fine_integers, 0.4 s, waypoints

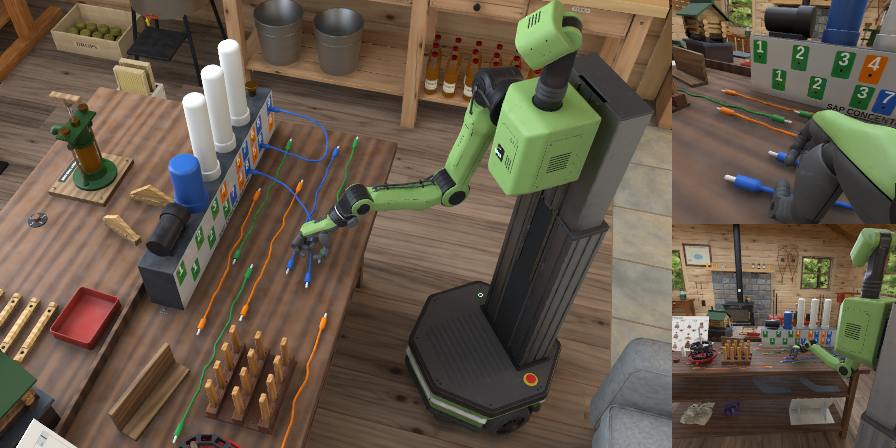R 595 -127 837, 31 38 -87, 87 -48 10, 9, tips 17 30 107, 18 65 108, 6 43 74, -10 40 66. Base. Camera 909 976 2345, -22 -61 -76, -94 33 0
59537,-12651,83652,-24628,-15061,-7058,904,1734,2994,10668,1759,6459,10766,609,4338,7392,-1001,4020,6576,0,0,0

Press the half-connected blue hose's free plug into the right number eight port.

60761,-10044,80359,-24165,-14815,-6155,930,1727,3000,10667,1775,6490,10756,577,4367,7448,-1000,4028,6576,-1,0,0
